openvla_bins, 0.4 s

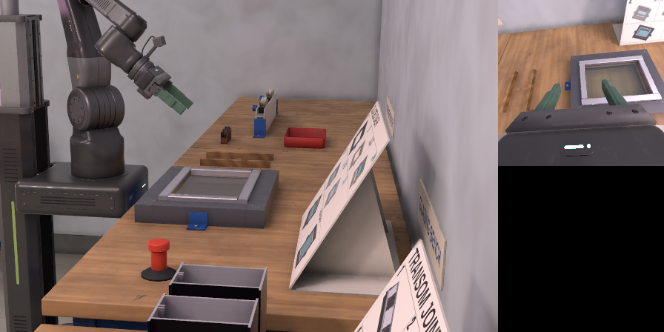R -162 -149 1870, 76 65 6, -12 23 -97, 80. Base. Camera 495, 1 -97 -23

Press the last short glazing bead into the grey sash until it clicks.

119 137 131 128 128 127 185 128 128 128
